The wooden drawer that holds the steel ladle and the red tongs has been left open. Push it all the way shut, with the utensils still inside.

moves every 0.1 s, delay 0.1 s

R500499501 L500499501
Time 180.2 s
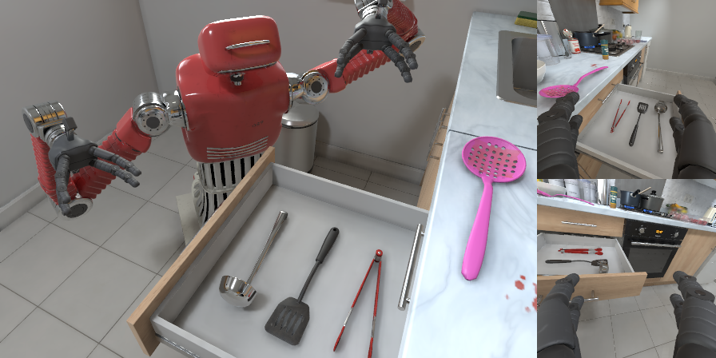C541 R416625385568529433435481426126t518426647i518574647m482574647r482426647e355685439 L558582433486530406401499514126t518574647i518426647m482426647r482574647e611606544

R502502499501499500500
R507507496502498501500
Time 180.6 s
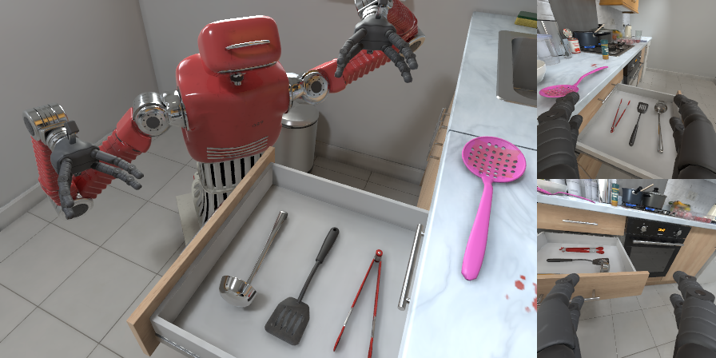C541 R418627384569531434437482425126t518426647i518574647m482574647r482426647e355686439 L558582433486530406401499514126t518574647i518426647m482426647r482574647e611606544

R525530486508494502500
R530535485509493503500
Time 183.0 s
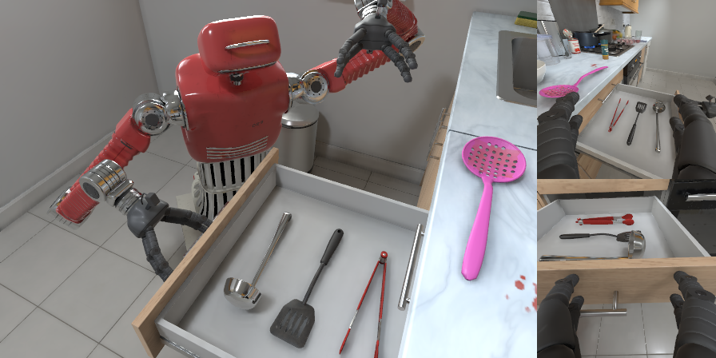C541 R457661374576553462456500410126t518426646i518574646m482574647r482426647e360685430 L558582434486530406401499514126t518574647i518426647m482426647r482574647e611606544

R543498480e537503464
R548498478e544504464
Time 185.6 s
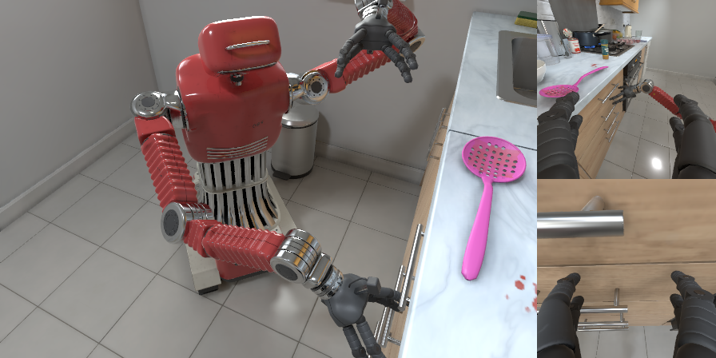C541 R558661325576553463456500410126t519427647i518571648m482574647r482426647e453660394 L558582433486530406401499514126t518574647i518426647m482426647r482574647e611606544

R502498499
hold
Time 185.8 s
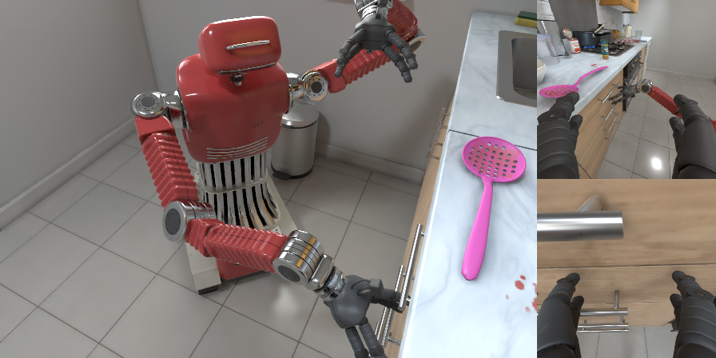C541 R559661324576553463456500410126t519426647i518573647m482574647r482426647e454659394 L558582433486530406401499514126t518574647i518426647m482426647r482574647e611606544

hold
Rt499500499
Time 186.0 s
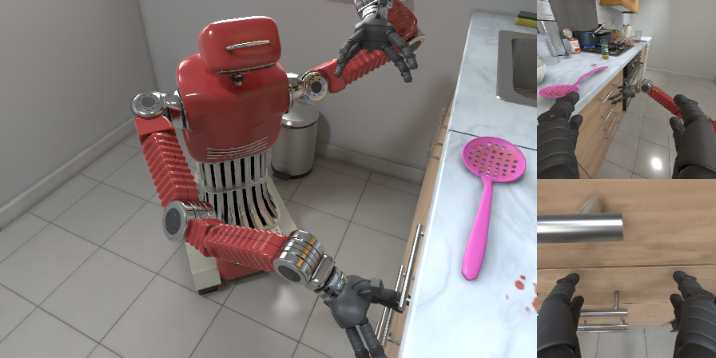C541 R559661324576553463456500410126t519426647i518573647m482574647r482426647e454659394 L558582433486530406401499514126t518574647i518426647m482426647r482574647e611606544

hold
hold
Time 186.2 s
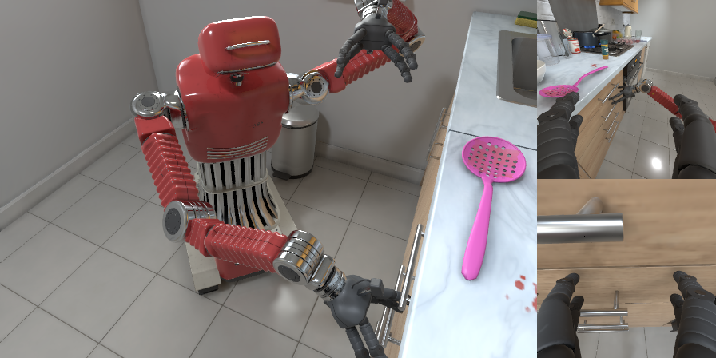C541 R559661324576553463456500410126t518426647i518574647m482574647r482426647e454659394 L558582433486530406401499514126t518574647i518426647m482426647r482574647e611606544

R500497501
hold
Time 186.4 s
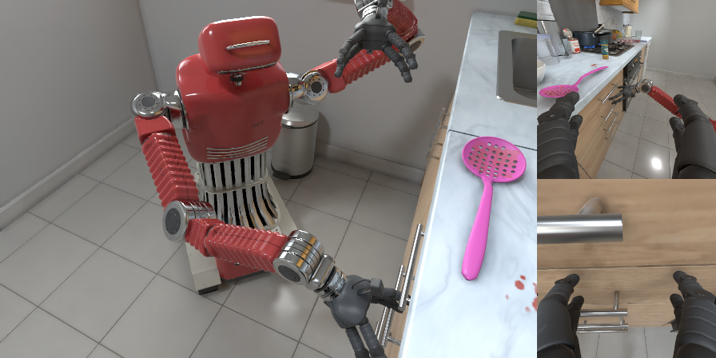C541 R559661324576553462456500410126t518426646i518574647m482574647r482426647e454659394 L558582433486530406401499514126t518574647i518426647m482426647r482574647e611606544

hold
hold
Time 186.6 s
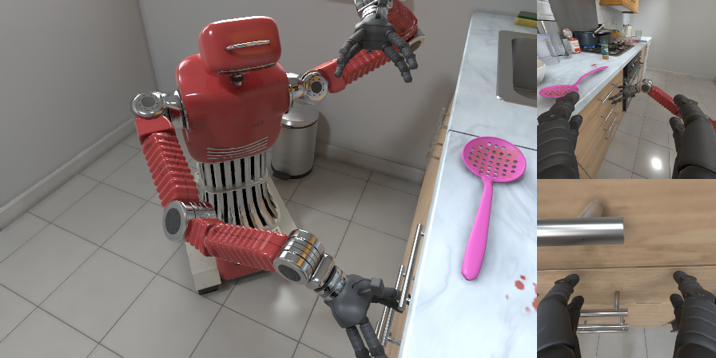C541 R559661324576553462456500410126t518426646i518574647m482574647r482426647e454659394 L558582433486530406401499514126t518574647i518426647m482426647r482574647e611606544

hold
R491497505
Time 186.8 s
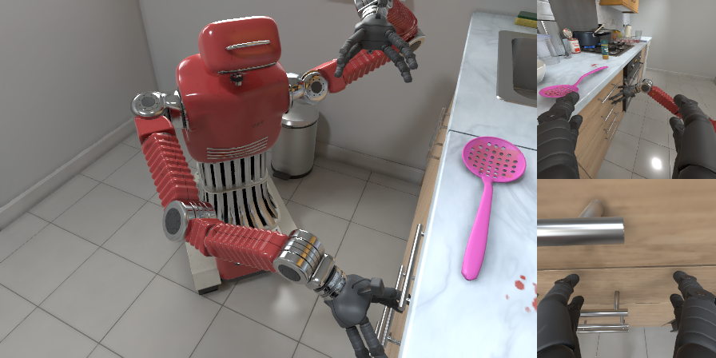C541 R559661324576553462456500410126t518426646i518574647m482574647r482426647e454659394 L558582433486530406401499514126t518574647i518426647m482426647r482574647e611606544

R481496510
R468493515
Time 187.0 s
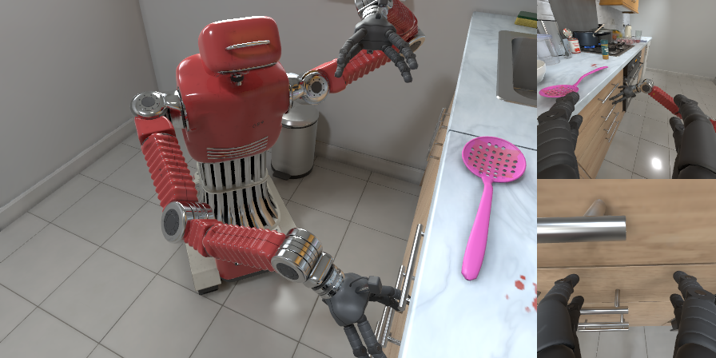C541 R557661325576553462456500410126t518426646i518574647m482574647r482426647e453660394 L558582433486530406401499514126t518574647i518426647m482426647r482574647e611606544

R461490519e466523498
R455486522e463522498
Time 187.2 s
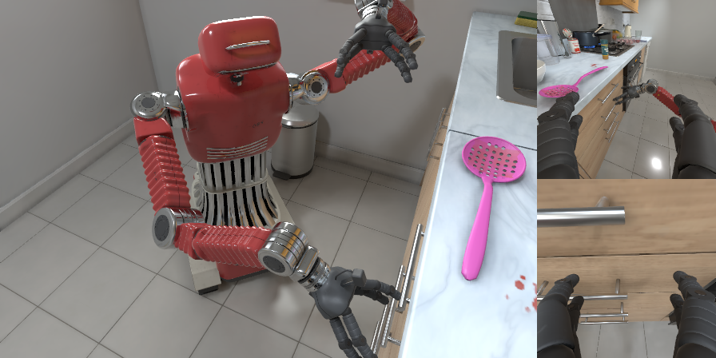C541 R551659329576553462455500410126t518426646i518574647m482574647r482426647e447664393 L558582433486530406401499514126t518574647i518426647m482426647r482574647e611606544

R455484523e464517498
R460484520e469511498
